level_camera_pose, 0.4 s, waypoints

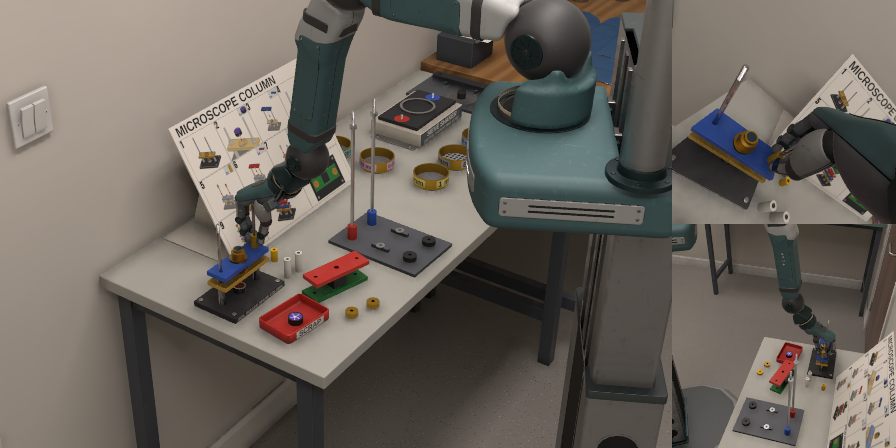R -152 1111 1748, -3 100 2, -76 -4 65, 7, tips 15 34 125, 24 57 126, 6 55 126. Base. Camera 1220, 0 53 85, 100 0 0
R462778687497600502424496565007t500500500i500500500m500500500 B500500500

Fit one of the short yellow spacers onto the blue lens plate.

R462768687497600502424496565030t500490499i500512500m500514499
